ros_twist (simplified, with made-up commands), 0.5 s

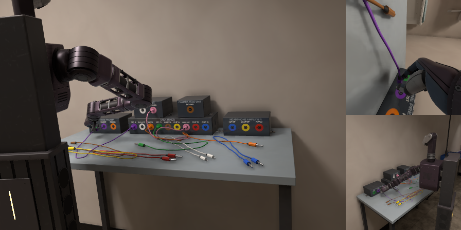R 550 15 44, 74 -21 -64, 28 96 1, 3, tips 14 28 104, 14 49 105, 5 38 52, -9 35 47, -18 35 42. Base. Camera -843 -547 363, 97 12 -19, 10 -99 -8

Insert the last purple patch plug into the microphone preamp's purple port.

twist: {linear: {x: 0.013, y: -0.002, z: 0.002}, angular: {x: -0.01, y: -0.01, z: 0.06}}
gripper: {position: 0.000}
thumb: {thumb_x: 0.000, thumb_y: 0.000, thumb_z: 0.000}
index: {index_x: 0.000, index_y: 0.000, index_z: 0.000}
middle: {middle_x: 0.000, middle_y: 0.000, middle_z: 0.000}
ring: {ring_x: 0.000, ring_y: 0.000, ring_z: 0.000}
little: {little_x: 0.000, little_y: 0.000, little_z: 0.000}
cmd_vel: {linear: {x: 0.000, y: 0.000}, angular: {z: 0.000}}
